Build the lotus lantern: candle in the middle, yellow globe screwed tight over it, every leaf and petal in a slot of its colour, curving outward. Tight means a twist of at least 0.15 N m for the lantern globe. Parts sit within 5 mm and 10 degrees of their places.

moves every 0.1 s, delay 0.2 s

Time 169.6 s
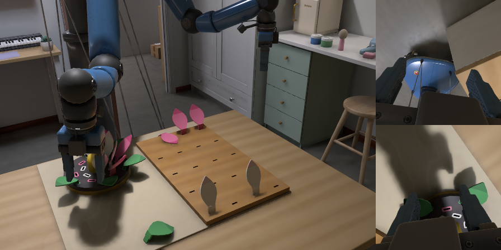C527 R434628428493600496400493495062e434586510 L565610579500600500481500402094e500574620

R527503480502456507500
R527503480503456507500
R527503480504456508500
R527504481504456508500
R528504482505457508500
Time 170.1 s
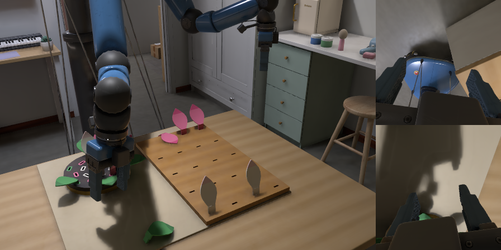C527 R449629416485598490440483422062e441582501 L565610579500600500481500402094e500574620

R530503482505457509500
R533503483506458509500
R536504484507459509500
R536503485506464509500
R533503487505471507500
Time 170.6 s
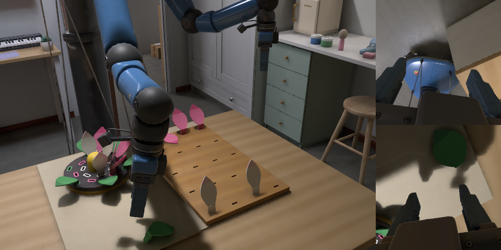C527 R466632407478596485518490402062e451574492 L565610579500600500481500402094e500574620

R523505491504481504500
R511506494502491502500
R503505497500497501500
hold
R500500500
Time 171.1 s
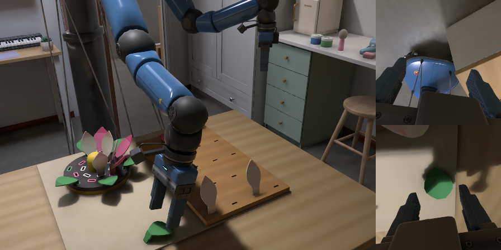C527 R479635402474595483555500416062e461564483 L565610579500600500481500402094e500574620

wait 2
R499502500
R498506500
R496512499
R495517497500499499500
R496515497
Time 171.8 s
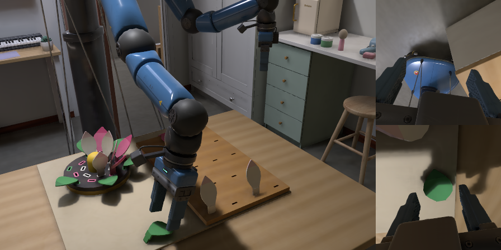C527 R479636402474595483555500417062e461563483 L565610579500600500481500402094e500574620

R497510499500500500475
R498505499
hold
hold
hold
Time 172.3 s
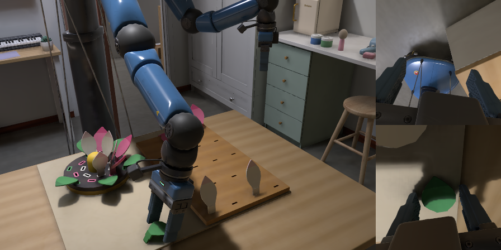C527 R477643401475595483556500417062e462559479 L565610579500600500481500402094e500574620

hold
hold
R500496500
R500490500
R494487502499504499500
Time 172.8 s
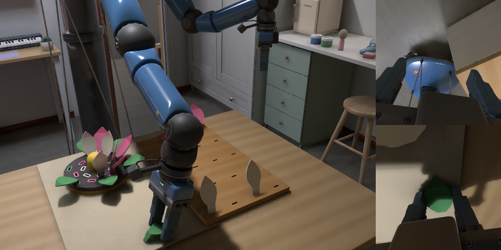C527 R477643401475595483556500417041e462559479 L565610579500600500481500402094e500574620

R485486506498511498500
R474486511496521497500
R464486515493532496500
R460487517491539495500
R462488518491541495500
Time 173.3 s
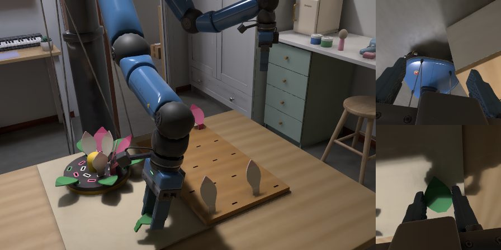C527 R471637403475595484541495409041e456568486 L565610579500600500481500402094e500574620

R465490518491543496500
R468491517490544496500
R470492517490543496500
R471493518490543496500
R472494520489544497500
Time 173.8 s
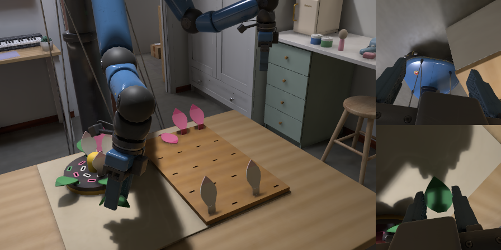C527 R451630412473595487463477410041e446578497 L565610579500600500481500402094e500574620

R473495521489544497500
R475497522489544497500
R476497523489544498500
R476498524489543498500
R477499525489543498500
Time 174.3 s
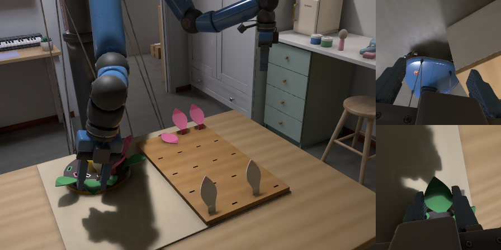C527 R435627423471595491409470473041e439584506 L565610579500600500481500402094e500574620

R477499525489544499500
R477500526489544499500
R476501528489543499500
R476501530489543500500
R475501532489543500500
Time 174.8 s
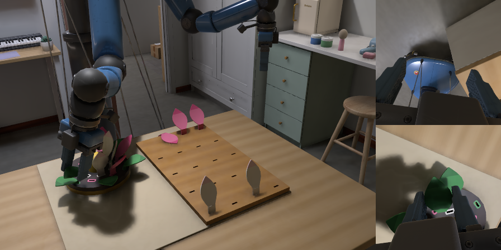C527 R422627436469595495420477555041e435589516 L565610579500600500481500402094e500574620

R474501534488541501500
R475502534490536501500
R477503532492530501500
R486505523495520501500
R497507511498510501500
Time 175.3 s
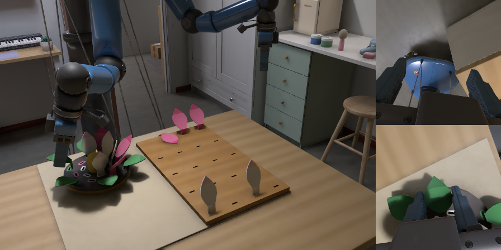C527 R408628453468595499482495598041e432592531 L565610579500600500481500402094e500574620

R502506504
R502503501500500500500
hold
hold
hold
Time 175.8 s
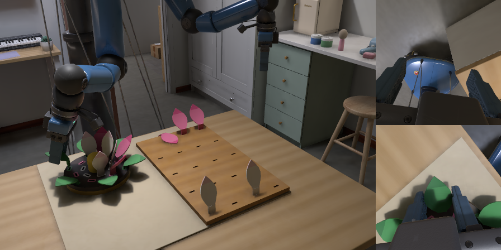C527 R405630460468595501502499600041e432593537 L565610579500600500481500402094e500574620

R500501500
R500503499499500500500
R499504499
R499505500
R500505501
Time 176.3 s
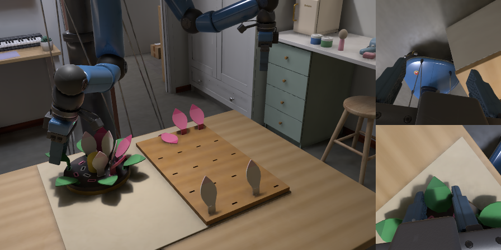C527 R405631460468595501502500600041e432593537 L565610579500600500481500402094e500574620

R500505500
R500506500
R500505500
R500503500
hold
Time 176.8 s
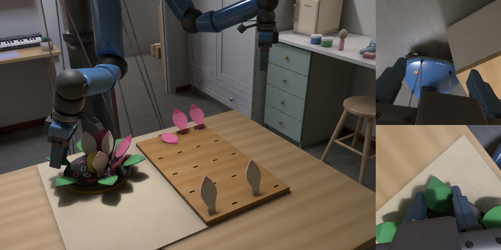C527 R404634460468595500502500600041e432593538 L565610579500600500481500402094e500574620

hold
R500500501500500500515
hold
R500500500
hold
R500499500
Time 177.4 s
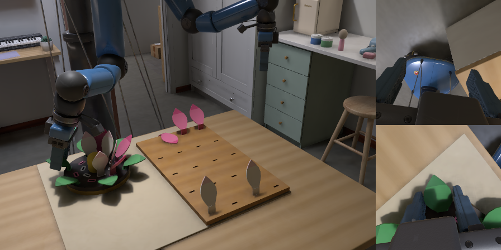C527 R404635460468595500502500600052e432593538 L565610579500600500481500402094e500574620

R502493500
R505485500499500500500
R511475499495500500500
R518467498491499501497
R530464498489494501500
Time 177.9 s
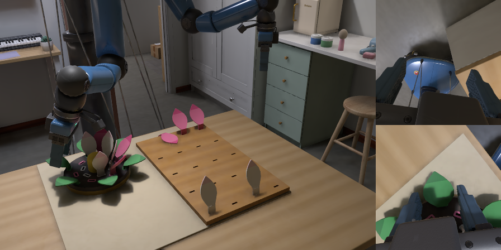C527 R406630460468595499502502600056e432593538 L565610579500600500481500402094e500574620

R543465499489487500500
R552471502492479499500
R555478505497473500500
R556486508501469500500
R557492511504467500500
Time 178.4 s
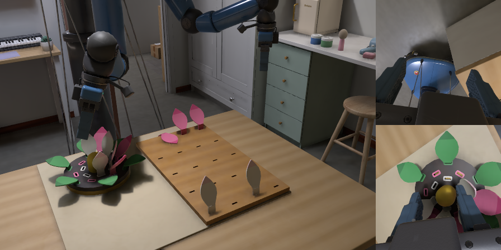C527 R428612460472592475478519596053e433593545 L565610579500600500481500402094e500574620

R556497514505464498500
R555501516505462496500
R554504518505461495500
R553506521504460495500
R550508524503460495500
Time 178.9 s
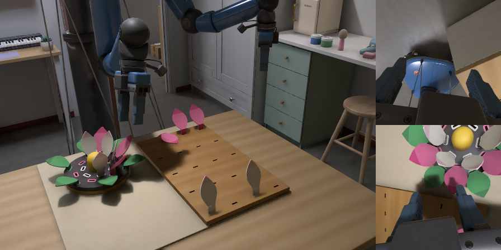C527 R458610468493595469424515563053e430593549 L565610579500600500481500402094e500574620

R548509528502461495500
R545510535503462497500
R540511541504463499500
R529510549505466502500
R518509555506469506500
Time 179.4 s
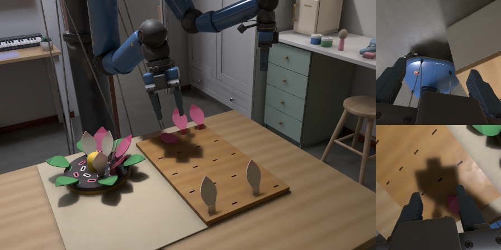C527 R484614485519596479402519497053e426592552 L565610579500600500481500402094e500574620

R507507553505475507500
R498506546503481505500
R495505533502488504500
R495505521502494504500
R497504511502498502500
